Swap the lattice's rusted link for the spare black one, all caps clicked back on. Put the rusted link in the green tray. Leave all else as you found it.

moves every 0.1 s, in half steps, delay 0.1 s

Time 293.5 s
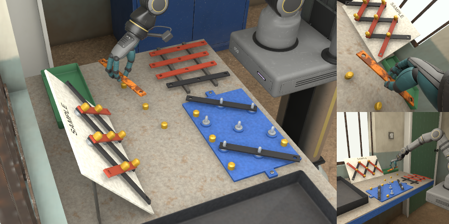C541 R468686502492600495420490440014t513526604i521552606m505553604e553613557

R350500493496534505500
R361502484496532505500
R379508480496528505500
R411522482498522504500
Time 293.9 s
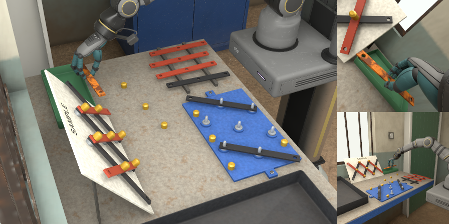C541 R445686502489599495411488456014t513526604i521552606m505553604e541630549

R444532487498514504500
R471530491
hold
hold
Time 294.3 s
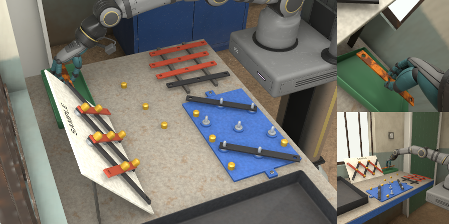C541 R436690500488599495408487463014t513526604i521552606m505553604e537644546

hold
hold
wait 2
R502498501
hold
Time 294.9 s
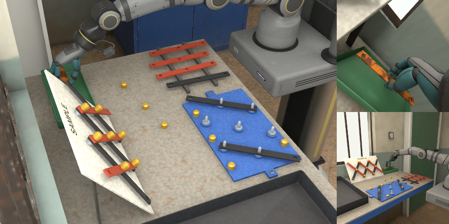C541 R436691500487599495408486463014t513526604i521552606m505553604e537645546

hold
hold
hold
R502510501
R502524501
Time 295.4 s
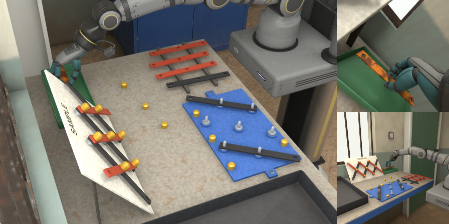C541 R436691500487599495408486463014t513526604i521552606m505553604e537644546

R502538501
R502548501
R501546503
R499538502
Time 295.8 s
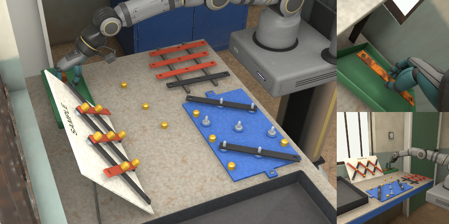C541 R436698500487599495408486463014t513526604i521552606m505553604e536645546

R499524502
hold
R502504501
R502500501
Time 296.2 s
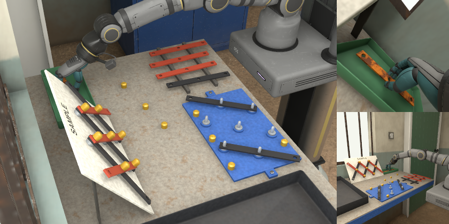C541 R436701500487599495408486463014t513526604i521552606m505553604e536647545

hold
hold
Rt502512497i499493498m500494498
Rt501504499i500498499m500498499
Rt500499500i500501500m500501500
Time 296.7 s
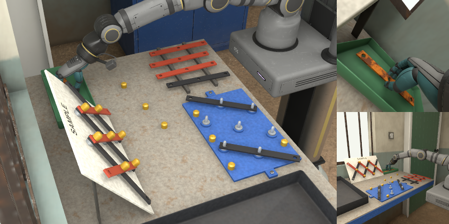C541 R436701500487599495408486463014t513526605i521552606m506553604e536646545

Ri500502500m500502500
Rt500499500i500502500m500502500
Rt500496500i500506500m500505500
Rt499493500i499508500m500508501
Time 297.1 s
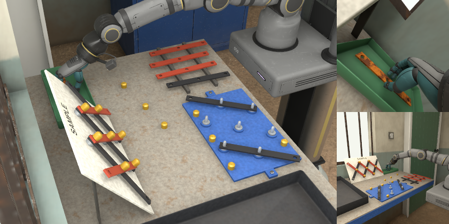C541 R436701500487599495408486463018t513524605i521555606m506555604e536646545

Rm500505501
Rt500496500m500503501
Rt500498500m500501500
hold
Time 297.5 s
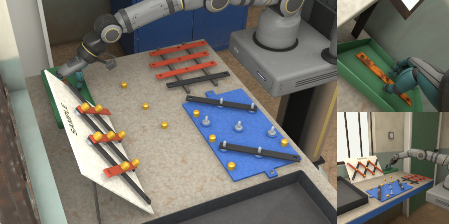C541 R436701500487599495408486463031t513518605i520562606m506562605e536646545

hold
R499496502
R499480502500498500500
R504462502500494500500
R523448507503482499500
R549446513504468497500
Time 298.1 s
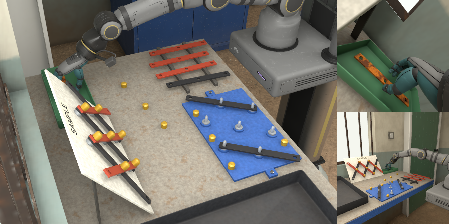C541 R436697500487599495409486461032t513517605i520562606m506562605e537644546

R580458518504456497500
R602474522505450498500
R616488522505446498500
R623494521505444498500
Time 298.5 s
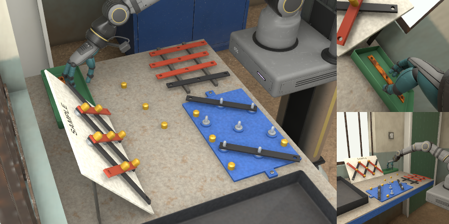C541 R449692503489599494420488441032t513517605i520562606m506562605e541626556

R625496522505444498500
R625496522505444498500
R624498524506444496500e536452573
R624498524504444495500
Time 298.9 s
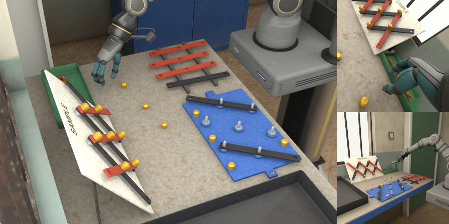C541 R468692506491599495441490420032t513517605i520562606m506562605e546616569

R623500526504446495500
R623500526504446495500
R621500525504446495500
R621500525504446495500
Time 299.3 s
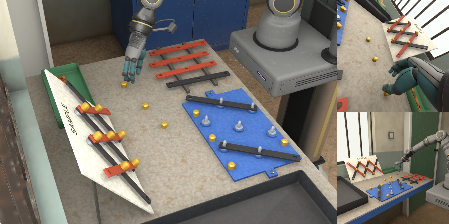C541 R487692510494600495465494407032t513517605i520562606m506562605e552611578

R621500525504446495500
R620500527504444495500
R620498527504444495500
R620500527506444496500
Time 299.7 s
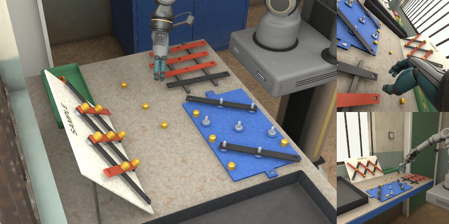C541 R505692513497600497493496400032t513517605i520562606m506562605e559607583

R621500525506446496500
R618504523506448496500
R600520519504452495500
R576540517504458495500
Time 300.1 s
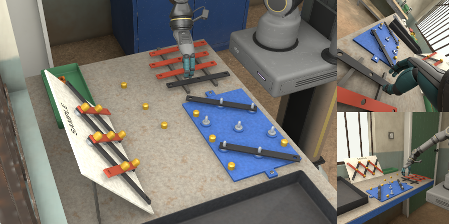C541 R523693517498600499520500402032t513517605i520562606m506562605e565604585

R546550511502470496500
R523550507
R508536502
hold
